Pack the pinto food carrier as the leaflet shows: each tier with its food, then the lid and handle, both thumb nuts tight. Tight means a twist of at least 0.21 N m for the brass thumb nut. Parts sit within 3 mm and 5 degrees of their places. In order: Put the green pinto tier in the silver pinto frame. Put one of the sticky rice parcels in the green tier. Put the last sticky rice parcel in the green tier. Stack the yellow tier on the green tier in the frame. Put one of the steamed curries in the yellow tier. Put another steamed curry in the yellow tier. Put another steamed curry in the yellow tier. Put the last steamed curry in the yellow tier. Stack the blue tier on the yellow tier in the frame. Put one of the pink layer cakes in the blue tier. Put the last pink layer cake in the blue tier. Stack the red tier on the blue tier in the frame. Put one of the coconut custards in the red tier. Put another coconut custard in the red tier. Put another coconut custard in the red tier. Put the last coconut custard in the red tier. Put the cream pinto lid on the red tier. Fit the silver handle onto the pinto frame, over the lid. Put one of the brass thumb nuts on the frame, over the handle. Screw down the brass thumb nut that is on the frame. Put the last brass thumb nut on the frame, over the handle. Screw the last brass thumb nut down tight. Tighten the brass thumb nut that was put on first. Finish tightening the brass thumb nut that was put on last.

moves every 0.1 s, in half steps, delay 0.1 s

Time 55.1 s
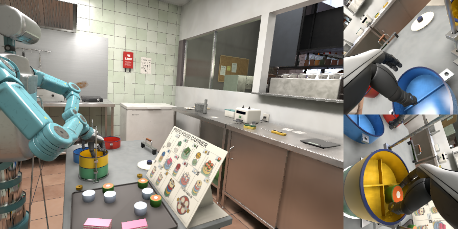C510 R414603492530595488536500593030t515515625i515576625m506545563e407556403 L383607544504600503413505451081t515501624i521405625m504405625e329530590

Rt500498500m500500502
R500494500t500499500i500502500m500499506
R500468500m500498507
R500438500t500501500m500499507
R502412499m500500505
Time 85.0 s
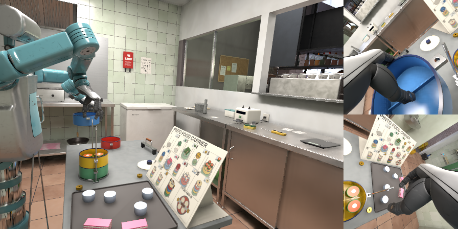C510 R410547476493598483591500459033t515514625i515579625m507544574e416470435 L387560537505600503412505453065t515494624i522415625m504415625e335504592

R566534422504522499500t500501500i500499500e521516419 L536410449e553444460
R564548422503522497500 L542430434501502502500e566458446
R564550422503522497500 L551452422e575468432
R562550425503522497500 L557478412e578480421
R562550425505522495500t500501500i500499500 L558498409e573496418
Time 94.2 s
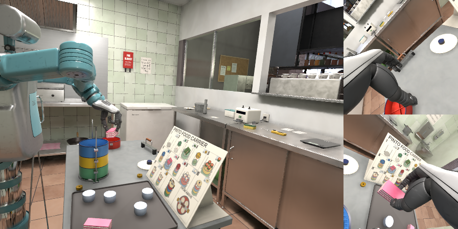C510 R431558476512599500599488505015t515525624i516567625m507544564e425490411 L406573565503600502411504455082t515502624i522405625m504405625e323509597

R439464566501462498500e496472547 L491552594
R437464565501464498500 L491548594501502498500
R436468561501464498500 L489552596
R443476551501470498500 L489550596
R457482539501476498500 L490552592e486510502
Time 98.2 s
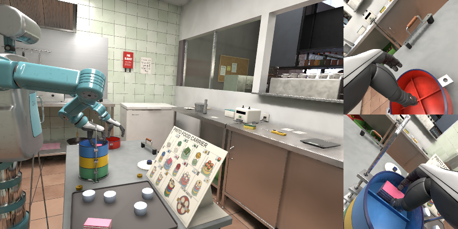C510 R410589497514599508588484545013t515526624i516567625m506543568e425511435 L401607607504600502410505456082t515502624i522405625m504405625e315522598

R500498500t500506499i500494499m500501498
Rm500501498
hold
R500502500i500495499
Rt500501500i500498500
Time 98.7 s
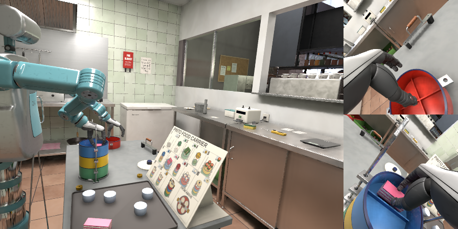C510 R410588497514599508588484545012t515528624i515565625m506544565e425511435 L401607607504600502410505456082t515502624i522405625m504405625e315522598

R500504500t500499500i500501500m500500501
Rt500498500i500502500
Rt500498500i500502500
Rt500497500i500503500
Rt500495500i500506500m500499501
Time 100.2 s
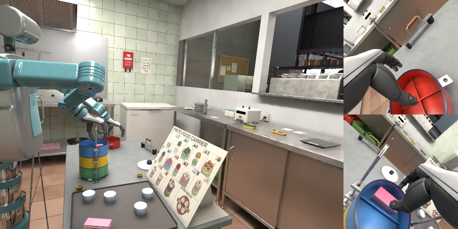C510 R410576497514599508588484545022t515521624i515573625m506543574e426504433 L401607607504600502410505456082t515502624i522405625m504405625e315522598

R504388499e494424472
R514392492498498501500e493430452
R531398483498494501500e491436428
R548434462499484502500e491462391
R559482436499476502500t501499500i500501500
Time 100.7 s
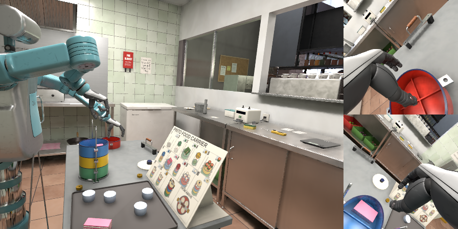C510 R415548495514599508586484548022t515521624i515573625m506543574e424485422 L401607607504600502410505456082t515502624i522405625m504405625e315522598

R556522416497472503500
R545540409497470503500
R535550407497470503500t500499500
R530554407497470503500
R528556405497470503500
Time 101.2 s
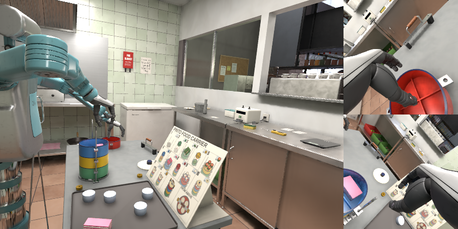C510 R427556472508599508571489569023t515520624i515574625m506544574e418493384 L401607607504600502410505456082t515502624i522405625m504405625e315522598

R528558405497472503500t500499500i500501500
R525558404497472503500
R524558406497470503500t500499500
R524558406496470501500t500499500
R524560406496472501500t500499500i500501500
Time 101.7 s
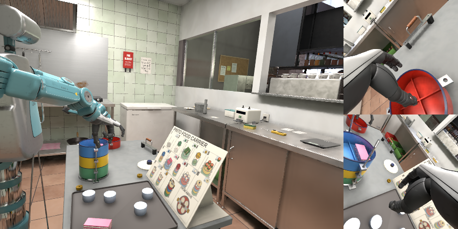C510 R433571447503600507551492586025t515519624i515575625m506544574e398506358 L401607607504600502410505456082t515502624i522405625m504405625e315522598

R524560406494472502500t500499500
R523560404494470502500t500499500
R522558407496468501500t500499500
R522558407496470499500t500499500i500501500
R522558407494470500500t500499500
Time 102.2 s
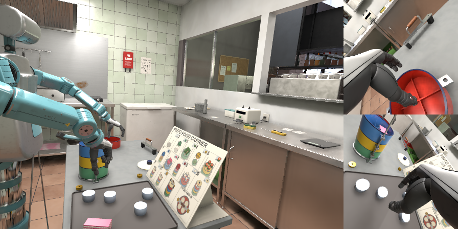C510 R440587422501600504527496596026t515518624i515575625m506544574e388510352 L401607607504600502410505456082t515502624i522405625m504405625e315522598

R523558409494470500500t500499500
R521566417496472499500
R518580429496478499500e544512531
R512578453496486501500e540524533
R505568480498492501500e530532527
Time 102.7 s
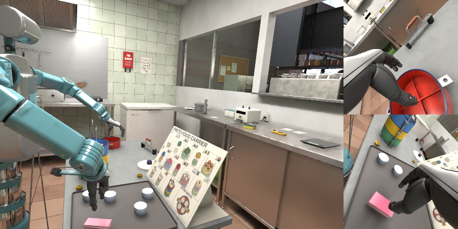C510 R445607399500600500503500600028t515517624i515576625m506544574e397512358 L401607607504600502410505456082t515502624i522405625m504405625e315522598

R501544496
hold
R500502500
hold
R500502500t500501500i500499500
R500510500
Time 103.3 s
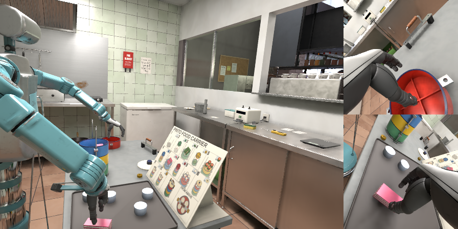C510 R445612399500600500502500600028t515517624i515576625m506544574e400515361 L401607607504600502410505456082t515502624i522405625m504405625e315522598

R500522500
R500530500t500503500i500497500
R498532501t500501500i500499500e505522509
R498522501t500505500i500495500
R500510500i500495500
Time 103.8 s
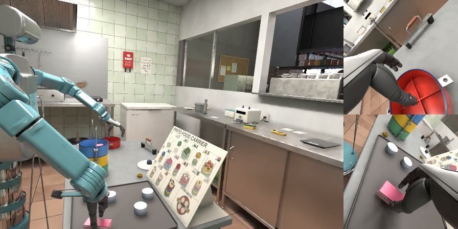C510 R445618399500600500502500600024t515519624i516574625m506544574e401519363 L401607607504600502410505456082t515502624i522405625m504405625e315522598

R502502501t500505500
R500502500t500504500i500495500
Rt500502500i500498500
Rt500505499i500494499m500500498
Rt500506498m500500497
Rt501508498i501492498m500500497
Rm500500497
Rm500500497
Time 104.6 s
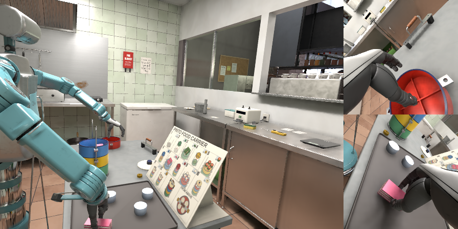C510 R445620399500600500502500600016t515525624i516568625m506544571e402520363 L401607607504600502410505456082t515502624i522405625m504405625e315522598

R500498500t500506499m500500497
R501480502i500494499m500500497
R499454504
R497430519500506500500m500500497
R494414537498512501500
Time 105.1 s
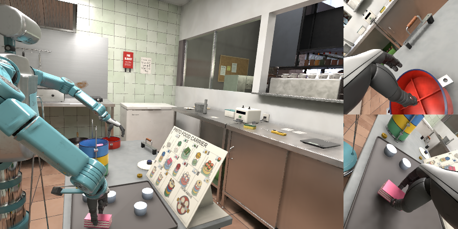C510 R445613399500600500502500600016t515525624i515568625m506544567e400517361 L401607607504600502410505456082t515502624i522405625m504405625e315522598

R491412557498518501500
R487418572498522501500
R484424579498524501500
R486426578498526501500
R486426578499526502500
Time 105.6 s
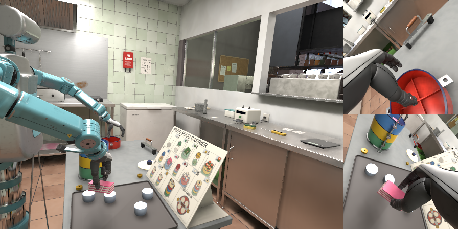C510 R442592416500600497520503598015t515525624i515567625m506544565e391510354 L401607607504600502410505456082t515502624i522405625m504405625e315522598

R487426580499526502500
R485426581499526502500
R484426579499526502500
R484426579497526503500
R483428580497526503500
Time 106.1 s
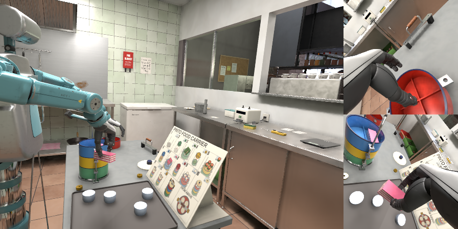C510 R438572437498600495542505590015t515525624i515567625m506544565e394508356 L401607607504600502410505456082t515502624i522405625m504405625e315522598

R479432583499526502500
R473434584499528502500
R467438584497528503500e566480567
R463442583497528503500e567474579
R455450585497528503500e566470590
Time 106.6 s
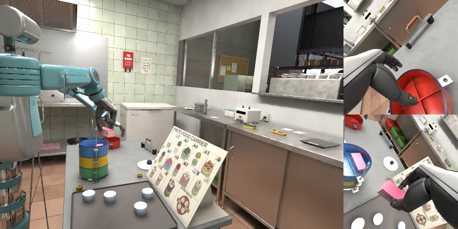C510 R431554459494600493563509577015t515525624i515567625m506544565e409506369 L401607607504600502410505456082t515502624i522405625m504405625e315522598

R447458585499530502500
R438468583499530502500
R431478579497530503500
R425490575499528502500
R419502568499526502500e521476629
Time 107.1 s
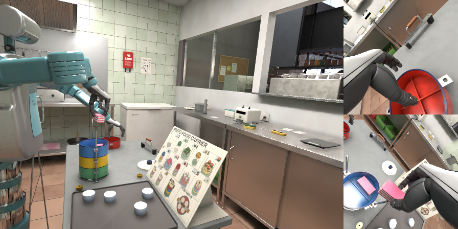C510 R415545481491599493581512557015t515525624i515567625m506544565e424499398 L401607607504600502410505456082t515502624i522405625m504405625e315522598

R426510554499522504500
R440512539499516502500
R463510523501508502500
R486504510501504502500
R498500501
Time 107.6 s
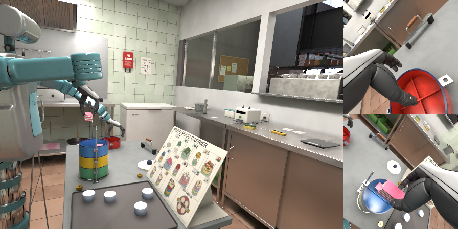C510 R399548492488599494588514545015t515525624i515567625m506544565e426495424 L401607607504600502410505456082t515502624i522405625m504405625e315522598

hold
Lt500499500i500501500m500501500
L500512500
R500500500 L500532500i500502500
R500520500 L500546500t500499500i500501500
R500550500 L500552500t500499500i500501500m500501500
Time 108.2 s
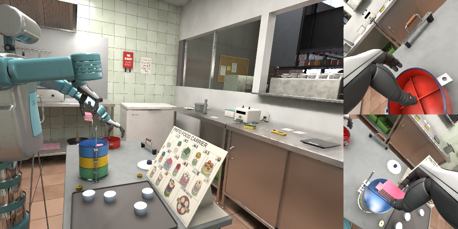C510 R399548492487599494588514544015t515525624i515567625m506544565e426496424 L401610607504600502410505456080t515501624i522406625m504406625e316523597

R500576500 L500550500
R500592500e502552506 L500546500t500499500i500502500
R500600500e501558504 L500530500t500495500i500506500m500505500
R500600500e499562502 L500514500
R500596500502500499500e497556503 Lt500495500i500506500m500505500
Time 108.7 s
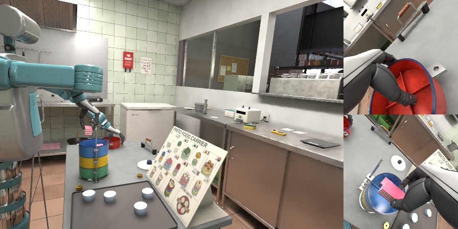C510 R399570492487599493588515544015t515525624i515567625m506544565e427511426 L401622607504600502410505456073t515498624i521410625m504409625e319532594

R500588500 Lt500495500i500506500m500505500
R499568498 Lt501500500i500506500m500500499
R500544500t500505499m500501499 Lt501493500m500502499
R500522500t500502500i501498500 Lt501481500i499510500m500505500
R500510500t500499500i500501500m500499500 Lt501471498i499516499m500508500
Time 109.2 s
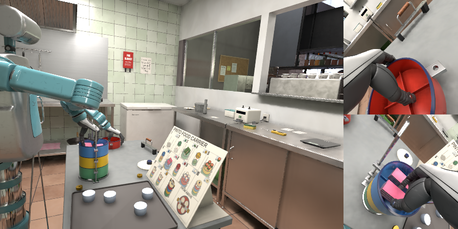C510 R399589492487599494588514545016t515525624i515567625m506544565e426520426 L401623607504600502410505456068t515496624i522415625m504412625e319532594

Rt500499500i500501500m500499501 Lt502471497i499517498m500509499
Rt500498500i500502500 Lt502471497i499519498m500510499
Rt500498500i500502500
hold
hold
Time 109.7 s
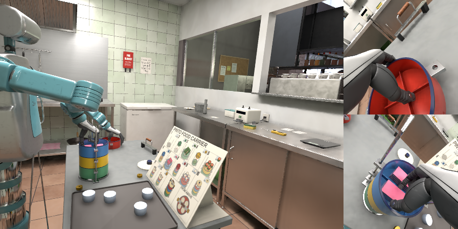C510 R399589492487599494588514545020t515522624i515571625m506543565e426521426 L401623607504600502410505456066t515494625i521415625m504412625e320532594

R500482500i500501500m500500503
R500456500i500501500m500500506
R504446501498492499500t500498500i500502500m500500506e509456493
R511450501498480499500t500499500i500501500m500500505
R515464502496472501500t500497500i500503500m500500502
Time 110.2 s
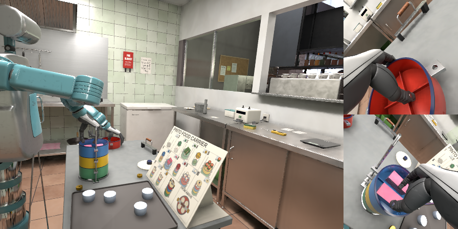C510 R400580492489599492585514550022t515521624i515573625m506543572e427513425 L401623607504600502410505456066t515494625i521415625m504413625e320531594

R516480500494466502500t500499500i500501500m500500502
R519492501494464500500t500496500i500504500
R517498502496464499500t501499500i500501500m500500502
R517500502496464499500t501496500i500504500
R517500502496464499500t500499500i500501500
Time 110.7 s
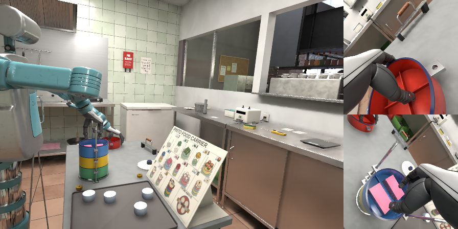C510 R405577492492599485567516572026t515518624i515576625m506543574e427509419 L401623607504600502410505456066t515494625i521415625m503413625e320532594

R519500501496464499500t500496500i500504500
R518500499495464497500t500499500i500501500e500478485
R516500500495464497500t500495500i500504500e499480490
R515500502495464497500t500499500i500501500
R517500502495466497500t500495500i500504500
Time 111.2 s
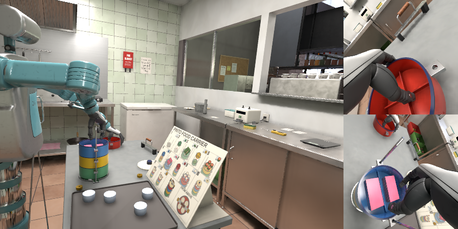C510 R409577492500598479540519589032t515514624i515580625m506543574e427505415 L401623607504600502410505456066t515494625i521415625m503413625e320531594

R516500500495466497500t500499500i500501500
R516500500497464497500t500496500i500504500
R516500500497464497500t500499500i500501500
R516500500497464497500t500496500i500504500
R516500500497464497500t500499500i500501500
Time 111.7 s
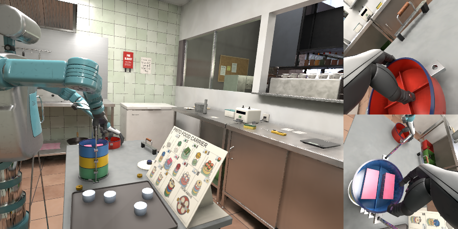C510 R415577492511597477507522597038t515510624i515583625m506543574e427502413 L401623607504600502410505456066t515494625i521415625m503413625e320531594

R516500500496464495500t500495500i500504500
R516500500496464495500t500499500i500501500e500488500
R516500500496464495500t500495500i500504500e500488500
R516502500498466494500t500497500i500503500e500494500
R510500499499476496500
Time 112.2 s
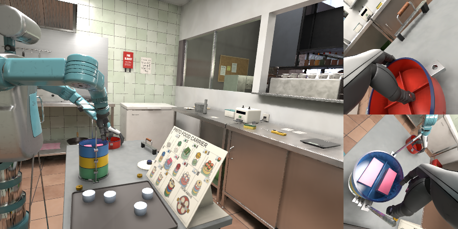C510 R420577492523595480476525594045t515505624i515588626m506543574e427500413 L401623607504600502410505456066t515494625i521415625m503413625e320532594

hold
hold
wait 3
R499502498
hold
hold
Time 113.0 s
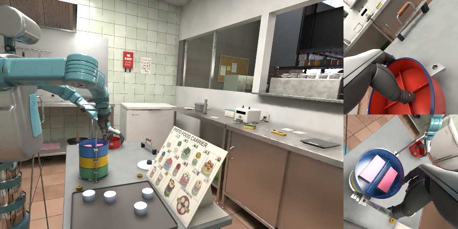C510 R420577492524595481473526593046t515505624i515589626m506543574e427500412 L401623607504600502410505456066t515494625i521415625m503413625e319532594

R498514501
R498526501
R501534502
R501534502
R498534501 Lt501472496m501510498
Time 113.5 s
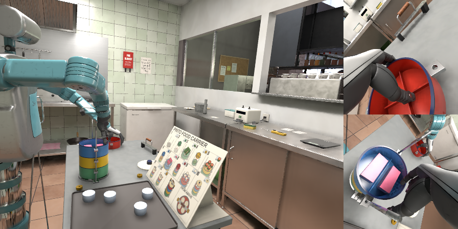C510 R420583492524595481472526593046t515505624i515589626m506543574e427504414 L401623607504600502410505456066t515494625i521415625m503413625e319532594

R498530501
R498518499500498500500
R495506497
R493500498
R493500498
